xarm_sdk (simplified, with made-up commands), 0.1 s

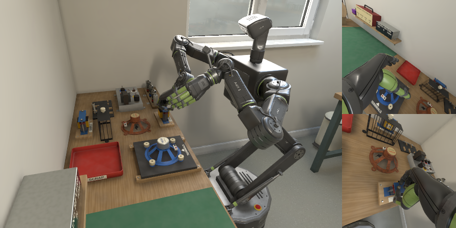R 457 -115 89, -1 -1 -100, 82 -58 0, 7, tips 18 31 106, 18 63 108, 7 44 74, -10 40 65, -21 39 59. L 499 174 322, 66 -51 -56, -61 -79 1, 96, tips 15 12 123, 21 -106 124, 4 -106 125, -13 -107 122, -28 -104 102. Base. Camera 751 971 698, -25 -84 -49, -96 28 2
right.set_servo_cartesian([457.2, -115.2, 89.4, -179.9, 0.6, 54.8])
right.set_gripper_position(64)
right.move_thumb(17.8, 31.2, 106.2)
right.move_index(18.0, 63.1, 107.6)
right.move_middle(6.5, 43.7, 73.9)
right.move_ring(-9.7, 40.3, 64.8)
right.move_little(-21.2, 39.2, 58.6)
left.set_servo_cartesian([498.9, 174.3, 322.1, 179.2, -56.2, -36.7])
left.set_gripper_position(850)
left.move_thumb(15.0, 12.0, 123.1)
left.move_index(21.1, -105.6, 124.2)
left.move_middle(4.0, -106.2, 125.3)
left.move_ring(-12.6, -106.9, 121.5)
left.move_little(-28.2, -104.4, 102.2)
base.move(0.0, 0.0, 0.0)

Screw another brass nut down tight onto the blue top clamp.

right.set_servo_cartesian([458.8, -116.5, 88.5, -179.5, 0.3, 81.3])
right.set_gripper_position(65)
right.move_thumb(17.7, 31.3, 106.2)
right.move_index(18.0, 62.9, 107.6)
right.move_middle(6.5, 43.8, 74.3)
right.move_ring(-9.7, 40.1, 65.4)
right.move_little(-21.3, 39.4, 59.5)
left.set_servo_cartesian([498.8, 173.7, 321.9, 179.3, -56.1, -36.8])
base.move(-0.1, -0.1, 0.0)
